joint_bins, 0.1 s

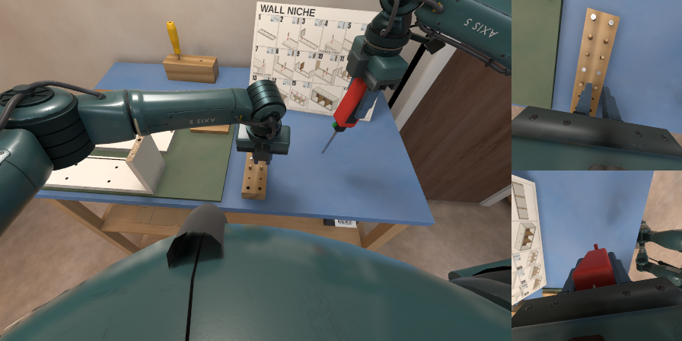R joints 80 58 -72 101 -93 100 -48, 462 -300 1011, 0 1 -100, -100 0 0, 42. L joints 80 -1 -98 79 -110 77 69, 459 -97 875, 20 -5 -98, -26 -96 -1, 18. Torso joints 413. Base. Head -11 54. Camera 101 -14 1331, 58 -11 -81, -18 -98 0

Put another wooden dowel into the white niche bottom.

128 128 128 128 128 128 128 74 125 128 126 127 126 125 128 42 128 128 128 128 128 128
